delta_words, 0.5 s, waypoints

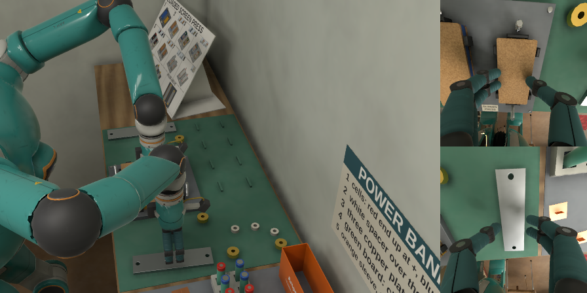R -94 819 771, 1 100 0, 18 0 -98, 41, tips 0 -30 145, 12 29 147, -12 29 147. L -150 823 971, 0 100 0, 25 0 -97, 40, tips 0 29 145, 12 -29 147, -12 -29 147. Base. Camera 1690, 1 58 82, 100 -1 0

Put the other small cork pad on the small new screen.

R down 25 cw 1 close 5t500504500i500496500m500496500 L left 1 up 13 away 4 tipnear 1 open 9t500505500i500496500m500496500 B500500500
